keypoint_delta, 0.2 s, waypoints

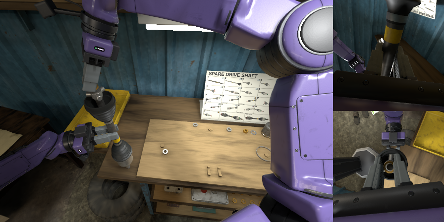R -194 214 313, -41 89 -19, -41 0 91, 23. L -184 424 319, 97 -1 25, -25 -1 97, 25. Base. Head -23 45. Camera 713, 0 71 71, 100 0 0

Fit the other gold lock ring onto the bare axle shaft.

R501504500490500521509500480 L501500500502498490497498510 B500500500 E500500
